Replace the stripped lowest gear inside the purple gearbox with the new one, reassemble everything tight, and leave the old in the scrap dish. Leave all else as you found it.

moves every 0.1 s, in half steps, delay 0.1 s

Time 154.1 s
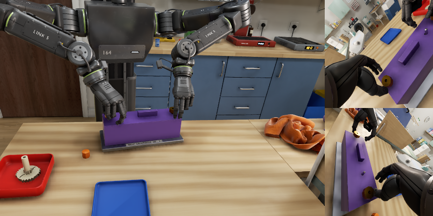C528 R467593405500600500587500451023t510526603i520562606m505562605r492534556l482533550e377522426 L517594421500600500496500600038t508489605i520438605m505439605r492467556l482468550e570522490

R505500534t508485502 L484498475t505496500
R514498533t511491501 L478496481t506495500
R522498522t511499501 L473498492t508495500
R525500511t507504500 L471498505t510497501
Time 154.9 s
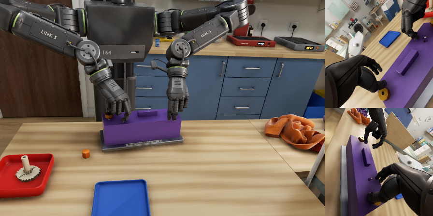C528 R471594410500600500587500451038t518511605i520562606m505562605r492534556l482533550e381522425 L511594418500600500497500600025t516476604i520438605m505439605r492467556l482468550e566521485

R496498472t492507499 L515500522t498507501
R484500475t490505499 L521500513t496504501
R469502485 L526500506t493503500
R462502498t492498500 L528500500t491501500
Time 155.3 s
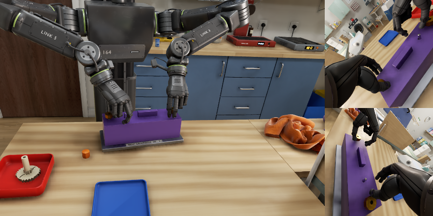C528 R472593406500600500587500450027t515522604i520562606m505562605r492534556l482533550e382523425 L512594422500600500496500600033t521484605i520438605m505439605r492467556l482468550e568521488

R467502511t495494500 L526500492t490497499
R478500517t498492501 L522498485t490494499
R488500523t501490502 L510498476t492490499
R497500527t504491502 L498498469t496489499
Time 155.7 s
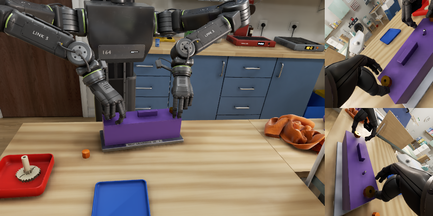C528 R467594406500600500587500450026t506523603i520562606m505562605r492534556l482533550e377523426 L517594421500600500496500600040t512491605i520438605m505439605r492467556l482468550e570522490

R505500529t506492501e508494498 L484498472t500492499
R514500529t509495501 L478498481t503494500
R520498523t511499501 L474498494t504497500
R527498515t512504501 L474500508t505500501
